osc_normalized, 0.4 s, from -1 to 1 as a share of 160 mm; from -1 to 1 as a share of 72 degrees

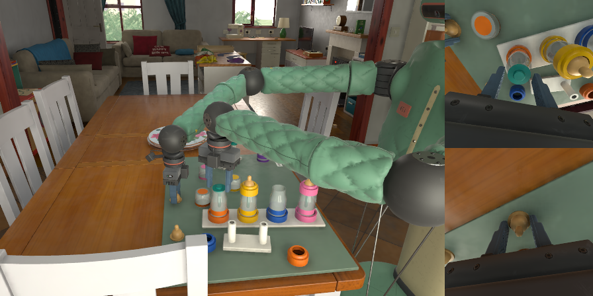R 935 -66 806, 0 1 -100, -28 -96 -1, 38. L 811 62 911, 0 0 -100, -80 59 0, 49. Base. Camera 958 870 1393, -17 -90 -40, -98 19 1

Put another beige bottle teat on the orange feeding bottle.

[-0.003, -0.001, 0.008, 0.000, 0.002, 0.028, 0.56, 0.001, 0.001, 0.013, 0.000, 0.002, 0.028, 0.00, 0.000, 0.000, 0.000]
